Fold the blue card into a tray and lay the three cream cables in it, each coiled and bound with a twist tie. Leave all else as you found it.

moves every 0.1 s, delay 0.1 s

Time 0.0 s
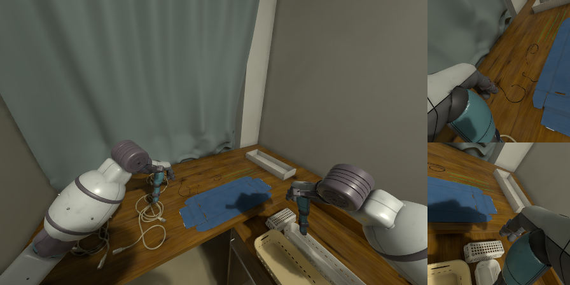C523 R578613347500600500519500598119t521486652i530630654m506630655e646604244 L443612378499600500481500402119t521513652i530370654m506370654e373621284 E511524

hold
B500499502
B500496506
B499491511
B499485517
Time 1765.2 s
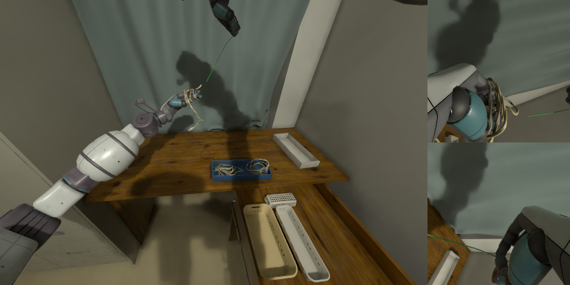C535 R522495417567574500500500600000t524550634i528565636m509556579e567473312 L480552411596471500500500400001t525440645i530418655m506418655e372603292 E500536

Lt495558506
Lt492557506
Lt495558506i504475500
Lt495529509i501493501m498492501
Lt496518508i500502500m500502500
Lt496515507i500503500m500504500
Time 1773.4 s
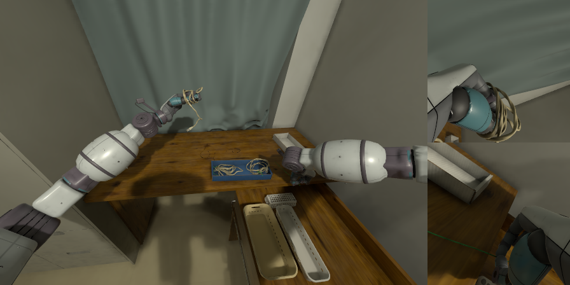C535 R614659375500600500599500515000t524550634i528565636m509556579e646548291 L480551411596471500500500400000t521449655i529436655m506442653e372603292 E500536

R501511494
R501509497
hold
hold
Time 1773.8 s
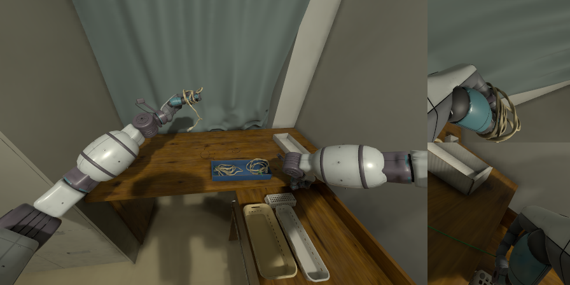C535 R614664372500600500599500515000t524550634i528565636m509556579e647550291 L480552411596471500500500400000t521449655i529436655m506442653e372603292 E500536

hold
R500501499
hold
hold
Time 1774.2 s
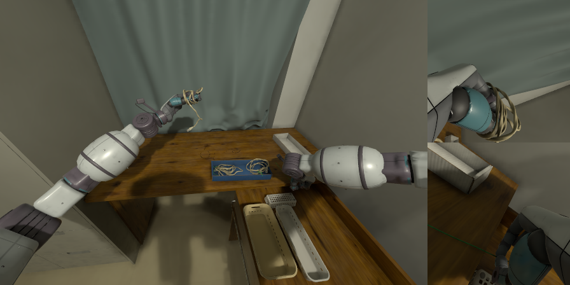C535 R614665372500600500599500515000t524550634i528565636m509556579e647550291 L480552411596471500500500400000t521449655i529436655m506442653e372603292 E500536

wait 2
Rt501508496
Rt501502497i501499497m500499504
Rt500494499i499507499m500500507
Rt500490500i498511500m500499512
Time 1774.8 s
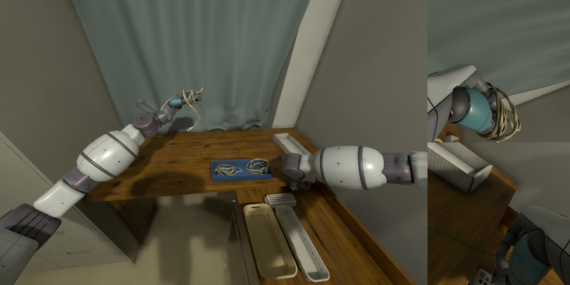C535 R614665372500600500599500515000t524550634i528565636m509555579e647550291 L480552411596471500500500400000t521449655i529436655m506442653e372603292 E500536

Rt500489501i498512501m500499510
Rt500494500i499507500m500499507
Ri500502500m500500503
hold
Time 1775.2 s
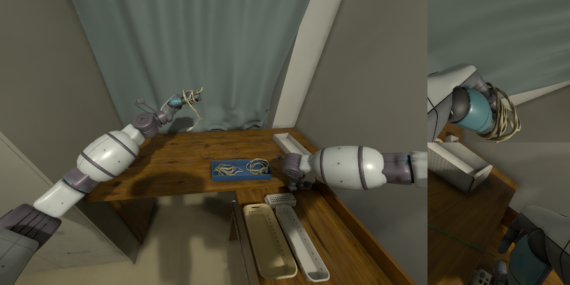C535 R614665372500600500599500515006t524540633i526577635m509554593e647550291 L480552411596471500500500400000t521449655i529436655m506442653e372603292 E500536

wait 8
R500498500
R500492500
R500486500
R500483500
R500483500
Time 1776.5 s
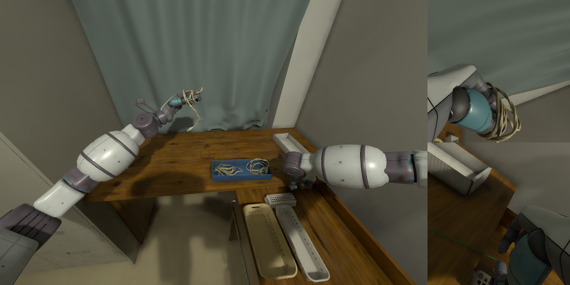C535 R614663372500600500599500516006t524540633i527577635m509554593e647549290 L480552411596471500500500400000t521449655i529436655m506442653e372603292 E500536

R500483500
R500486500e502491498
R500492500 Li500512495
Li500512495
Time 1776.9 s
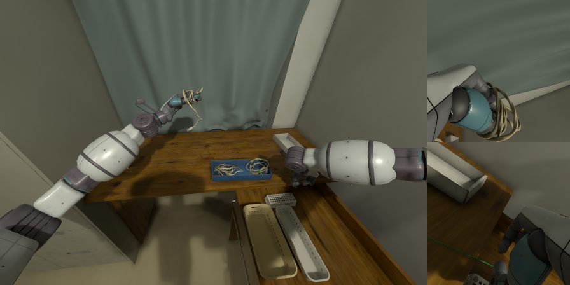C535 R614656372500600501599500515006t524540633i527577635m509554593e649546288 L480552411596471500500500400000t521449655i529436655m506442653e372603292 E500536

hold
Li499512495
Li499512495
R500494500 Li499512495
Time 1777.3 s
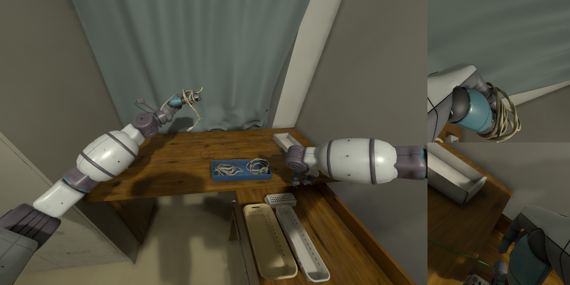C535 R614654372500600500599500515006t524540633i527577635m509554593e649545288 L480552411596471500500500400000t522449655i530436655m506442653e372603292 E500536

R500477500 Li499512495
R500460500 Li499512495
R500452500e507481489
R500453499e506480490
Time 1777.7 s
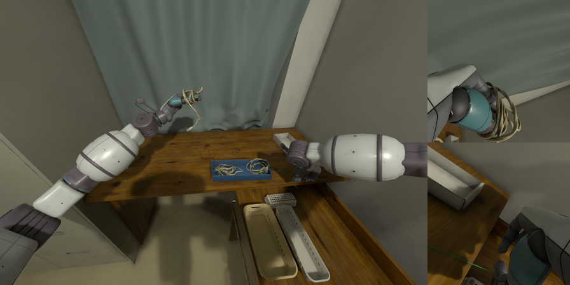C535 R614645372500600501599500515006t524540633i527577635m509554593e651543285 L480552411596471500500500400000t522449655i530437655m506442653e372603292 E500536

R500452500e506482489
R500458500e504487492 Li498512495
R500476501e502491496
R500494500
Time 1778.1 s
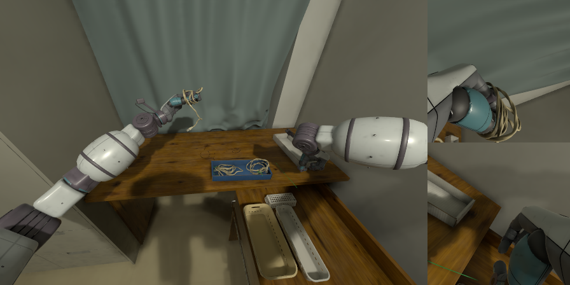C535 R614626372500600501599500515006t524540633i527577635m509554593e653535281 L480552411596471500500500400000t522449655i530437655m506442653e372603292 E500536

hold
Li500512495
Li500512495
Rt500500501i500500501 Li500512495
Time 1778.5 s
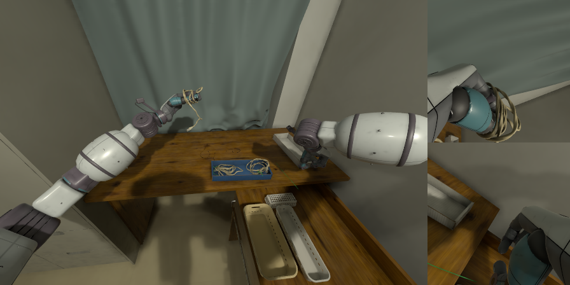C535 R614624372500600500599500515006t524540633i527577635m509554593e653534281 L480551411596471500500500400000t521449655i529436655m506442653e372603292 E500536

Rt501494507i499508509m499500508 Li499512495
Rt501482517i499526519m498510533 Li499512495
Rt501464520i501543517m497543555 Li499512495
Rt499459513i503539509m498571551 Li499512495
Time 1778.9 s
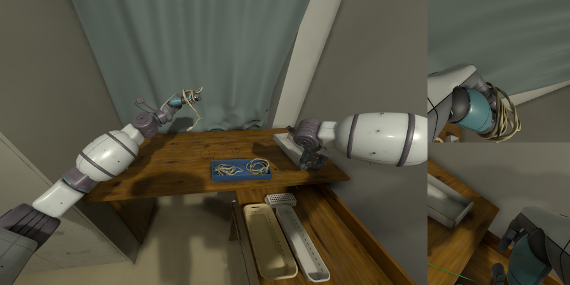C535 R614624372500600500599500515011t524536637i526582641m508554598e653534281 L480551411596471500500500400000t521449655i530437655m506442653e372603292 E500536

Rt498466503i505527499m499565528
Rt497480498m500534506
Rm500514500 Li499512495
Rm500505500 Li499512495
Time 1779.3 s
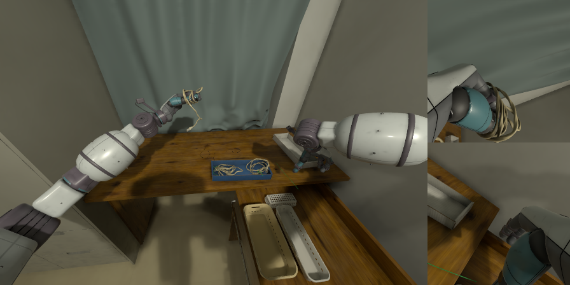C535 R614624372500600500599500515117t523490653i530629654m506625655e653534281 L480551411596471500500500400000t521449655i530437655m506442653e372603292 E500536

Li499512495
E500496
E500480
E500461
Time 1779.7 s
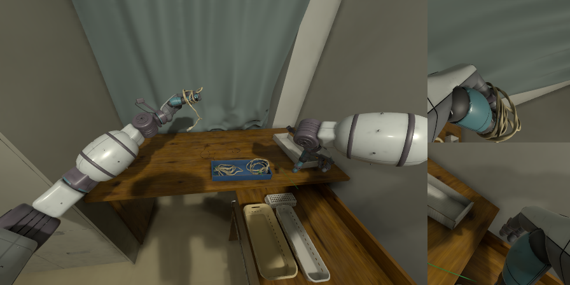C535 R614624372500600500599500515119t522487652i530630653m506630655e653534281 L480552411596471500500500400000t522449655i531437655m506442653e372603292 E500535

E500451
E500460
hold
hold
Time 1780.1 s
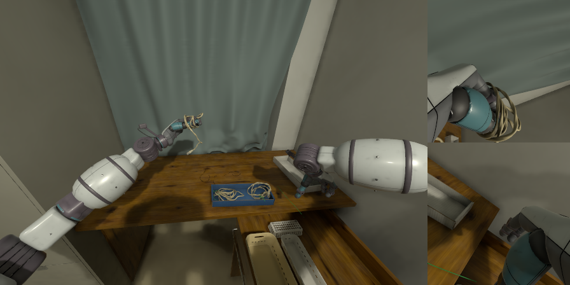C525 R614628371500600500599500515119t522487652i530630653m506630655e653538280 L480555410596471500500500400000t522449655i531437655m506442653e372606291 E500526

hold
hold
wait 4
R498498501500499501500t500503501i500498501
R486488504502495506500t500508501i500492501m500497499
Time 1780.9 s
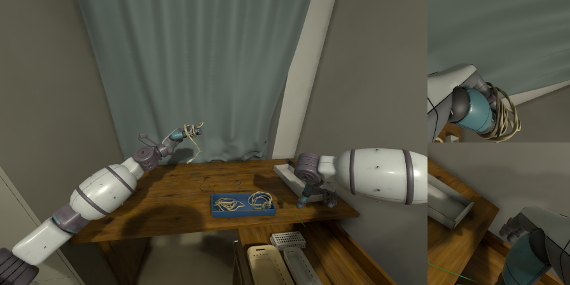C523 R614628371500600500599500515119t522487652i530630653m506630655e653539280 L480556410596471500500500400000t522449655i531437655m506442653e372607291 E500524

R473477507505491511500t500512501i500488501m500493499
R466471508507488513500t500512501i500487501m500490500
R465471508507488514500t499511500i500490500m500490500e507495487
R465471509507488515500t499511500i500490500m500489500e505494489
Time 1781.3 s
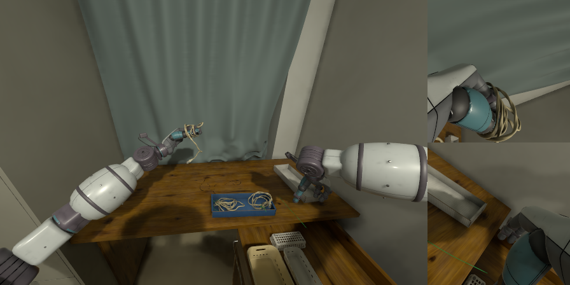C523 R604621373488599505596510527102t522498653i530618655m506623654e655538276 L480556410596471500500500400000t522449655i531437655m506442653e372607291 E500524

R465471510507488515500t500511500i500489500m500489500
R465472509507488515500t500511500i500489500m500489500
R465472509507488515500t500511500i500489500m500489500
R465471510507488515500t500509500i500489500m500489500
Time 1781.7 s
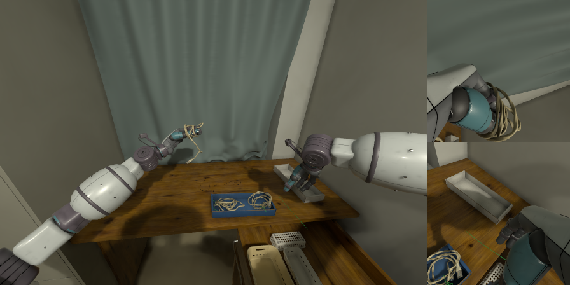C523 R591610377469595510588524542079t521509653i530607655m506611654e657536272 L480556410596471500500500400000t522449655i531437655m506442653e372607291 E500524

R465472510507488515500t500509500i500489500m500489500e503498494
R465473510507488515500t500508500i500489500m500489500e502498496 L500499500
R465473510507488515500t500509500i500494500m500489500e501499498 L499498500
R465476510507488515500t500509500i500494500m500489500e499502502 L499498499500500501500
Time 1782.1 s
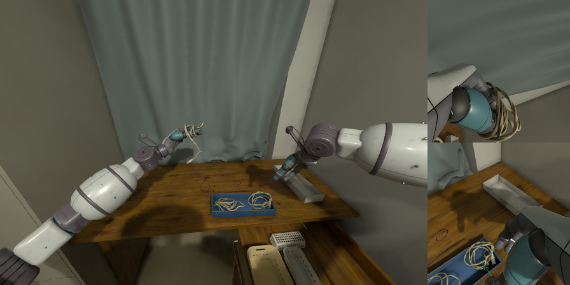C523 R573597382447584512570536561051t521522653i530591655m506596654e658536271 L480556410596471500500500400000t522449655i531437655m506442653e372607291 E500524

R465476511508488515500t500501500m500499500e500503501 L499494499
R465479511507488515500t500504499i500493499m500499500e498505505 L498493498500500502500
R465480511507488515500t500501500i500499500m500498500e497506507 L497492498500500502500
R465482511507488515500i500499500m500499500e496507509 L496489498500501503500
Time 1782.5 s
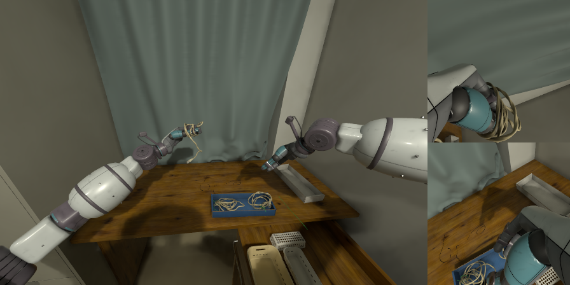C523 R558587386429570508550542576039t521528653i530585655m506589654e657537273 L480554409596472500500500400000t522449655i531437655m506442653e370605291 E500524

R464484511507488515500t500505499i500498499m500498499e494508512 L496488498500501503500
R464486512507488515500t500501500i500501500m500499500e493510514 L496485497500501503500
R464487512507489516500m500498500e492512515 L495484497500501503500
R464489512507489516500 L495483497500501504500
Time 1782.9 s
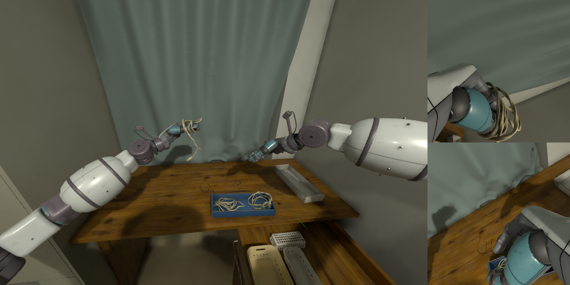C523 R544580390418557502530542586033t521531653i530583654m506587654e654539278 L478550409597475499499500400000t522449655i531437655m506442653e366598292 E500524

R464489512507488515500 L495482496500501504500
R463490512507488515500 L495482496500501504500
R463490513507489515500 L495482497500501504500
R463490513507489515500 L494481497500501505500
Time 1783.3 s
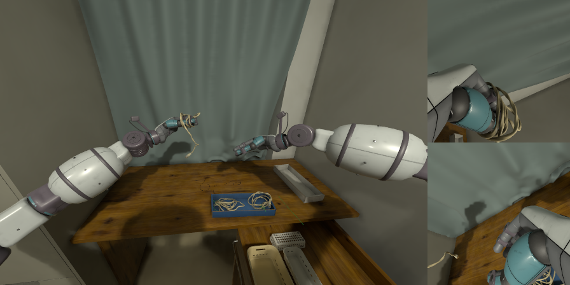C523 R528574394408539491506537593034t521531653i530585655m506585654e649548287 L476543407598480497497500400000t522449655i531437655m506442653e361588292 E500524

R462490512507488515500e475539527 L495482496500501505500
R462490512507488515500 L494481496501501504500
R462489512507488515500 L495482496500501504500
R462490513506488516500 L494482496500501504500
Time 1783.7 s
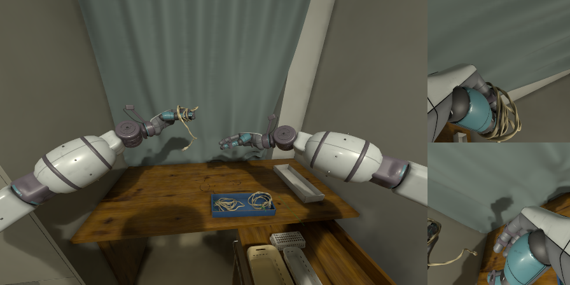C523 R511568399405520476481525595034t521531653i530585655m506585654e639563298 L474535405599486496495500400000t522449655i531437655m506442653e358579292 E500524

R464490512506489515500 L495482496500500504500
R477495508504494510500 L497489498
Le498493500
hold
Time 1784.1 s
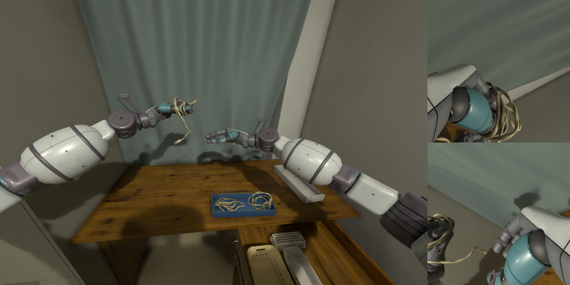C524 R498563403407506463464513592034t521531653i530585655m506585654e624579308 L472529404599491495495500400000t522449655i531437655m506442653e355571291 E500524

hold
hold
hold
R497501501 L498501501
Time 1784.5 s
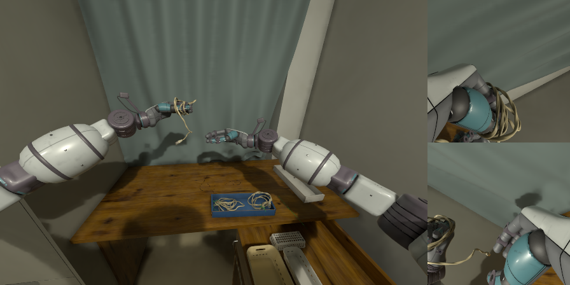C523 R497563403407504463464511593034t521531653i530585655m506585654e623580308 L472528404600491495495500400000t522449655i531437655m506442653e355571292 E500524

Re499496502
R499499500
L500500499
hold
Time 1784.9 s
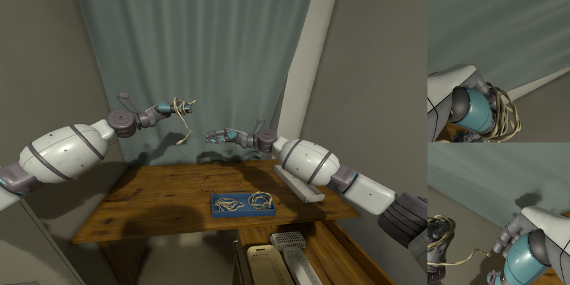C524 R497563403407504463464511593034t521531653i530585655m506585654e624579308 L472529404599491495495500400000t522449655i531437655m506442653e355571291 E500524

hold
hold
hold
hold
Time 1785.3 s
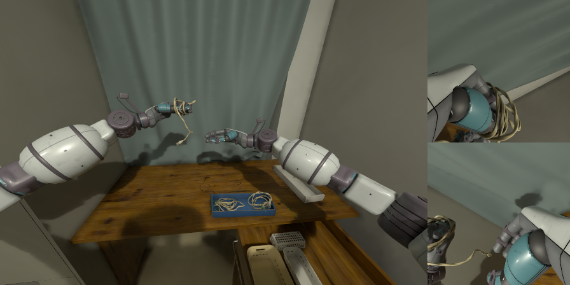C523 R497563403407504463464511593034t521531653i530585655m506585654e623579308 L472529404600491495495500400000t522449655i531437655m506442653e355571291 E500524

R500500500
hold
hold
hold
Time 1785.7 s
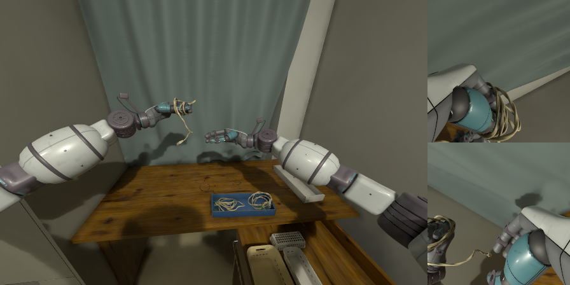C523 R497563403407504463464511593034t521531653i530585655m506585654e623579308 L472529404600491495495500400000t522449655i531437655m506442653e355571291 E500524

hold
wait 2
R501500499
hold
hold
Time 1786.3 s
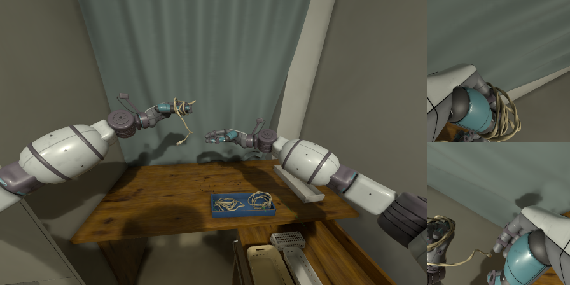C523 R497563403407504463464512593034t521531653i530585655m506585654e624579308 L472529404600491495495500400000t522449655i531437655m506442653e355571291 E500524

hold
R492505502501503507500
R485512504502506514500e481552494
R481518505502508518500e472569491 L500501501
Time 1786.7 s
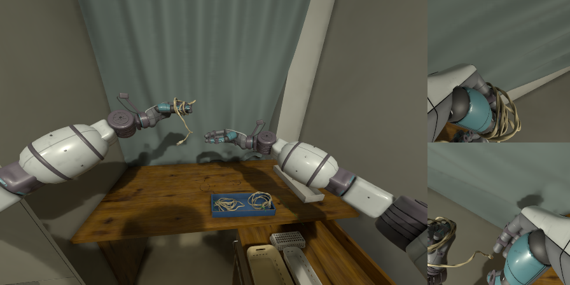C523 R495564404406499466466508594034t521531653i530585655m506585654e623582308 L472529404599491495495500400000t522449655i531437655m506442653e355571292 E500524

R481515506502509519500e464571488
R481512505502508518500e457568487
R481511504502508516500
R481510503502507514500
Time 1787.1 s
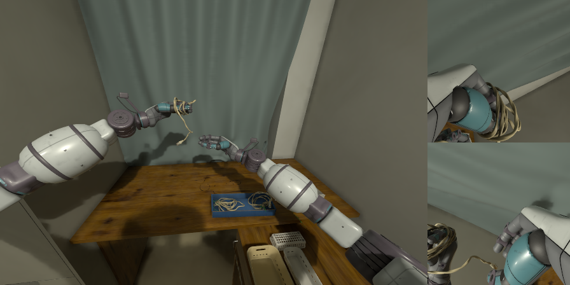C524 R488568406405480474474499597034t521531653i530585655m506585654e609609303 L472529404600491495495500400000t522449655i531437655m506442653e355571291 E500524

R482506503502506512500
R482504502501505510500
R482500501500503508500
R482497499500502505500
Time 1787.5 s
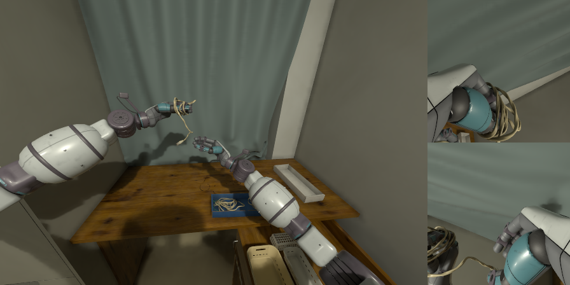C523 R481571407408465482483493598034t521531653i530585655m506585654e593626299 L472529404600491495495500400000t522449655i531437655m506442653e355571291 E500524

R483493498
R483493497500501501500
R484492497
R484492497
